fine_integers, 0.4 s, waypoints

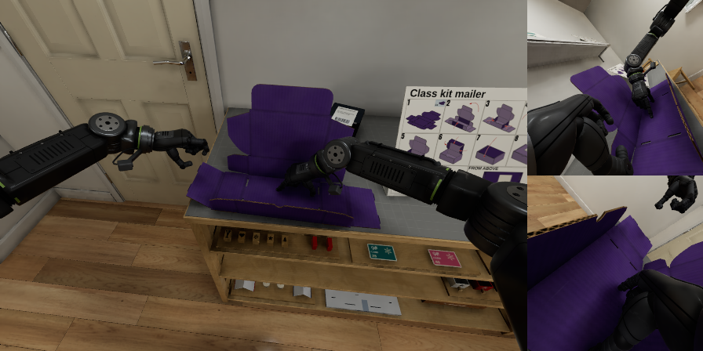R 572 -38 10, 14 -3 -99, 10 99 -2, 61, tips 14 -10 102, 13 91 103, 5 36 62, -8 33 56, -18 32 50. L 550 221 130, 13 -48 -87, -36 79 -50, 21, tips 14 -16 91, 14 -63 91, 5 -36 63, -8 -33 56, -18 -33 50. Base. Head 6 46. Camera 130 10 529, 69 7 -72, 11 -99 0
57231,-3769,1049,1476,29950,-382,6069,1357,-969,10213,1291,9090,10300,491,3630,6243,-836,3339,5572,-1821,3229,4973,55015,22142,13012,-5981,29404,-8051,2128,1387,-1583,9058,1360,-6306,9125,540,-3636,6263,-802,-3326,5593,-1784,-3311,5020,0,0,0,1053,8032

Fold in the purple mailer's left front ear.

57102,-3871,-301,1393,30010,-140,5672,1584,-633,10270,1557,9241,10215,490,3629,6233,-841,3336,5575,-1806,3229,4960,51650,22556,12745,-10551,29588,-8244,2157,1385,-1608,9052,1356,-6317,9129,534,-3596,6328,-802,-3328,5586,-1797,-3241,5080,-17,9,1,1050,8032
